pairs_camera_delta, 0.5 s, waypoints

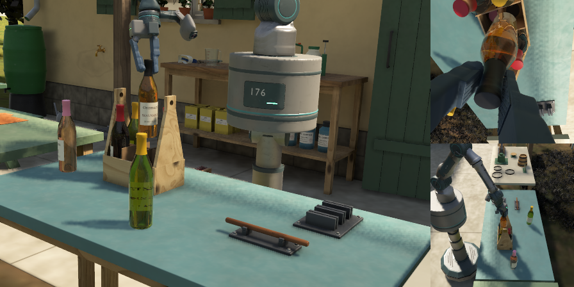R -191 -225 1579, 8 100 -6, 93 -5 37, 24. Base. Camera 514, 4 -97 -23

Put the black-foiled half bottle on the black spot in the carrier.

position x=+9 y=+8 z=+17 rotation rx=+0.5 ry=-0.4 rz=-0.2 grip=-24 | base forward=+0 left=+0 turn_left=+0.0
